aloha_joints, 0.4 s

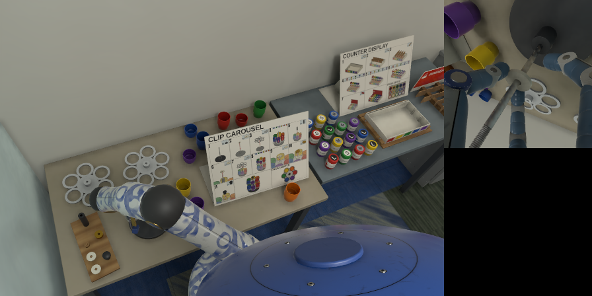R joints -38 42 -16 100 -22 53 5, 495 82 126, 2 -51 -86, 82 50 -28, 39, tips 0 -20 146, 35 20 147, -20 11 146. Torso joints 582. Base. Camera -48 326 1298, 39 -43 -82, -67 -74 7
[-0.667, 0.738, -0.282, 1.749, -0.383, 0.933, 0.088, 0.28, 0.000, -0.020, 0.146, 0.035, 0.020, 0.147, -0.020, 0.011, 0.146, 0.582, 0.000, 0.000, 0.000]

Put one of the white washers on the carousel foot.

[-0.668, 0.844, -0.278, 1.736, -0.388, 0.856, 0.135, 0.25, 0.000, -0.017, 0.145, 0.035, 0.020, 0.147, -0.017, 0.009, 0.146, 0.582, 0.000, 0.000, 0.000]
